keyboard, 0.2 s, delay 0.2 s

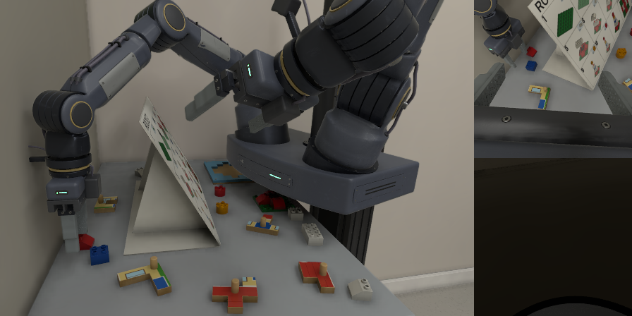R -277 309 525, 0 100 -1, -21 1 98, 56. L -11 77 472, -63 53 56, 75 24 62, 110. Base. Camera 367, 1 28 96, 100 -4 0

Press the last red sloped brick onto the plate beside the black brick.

R> a2 f1 w5
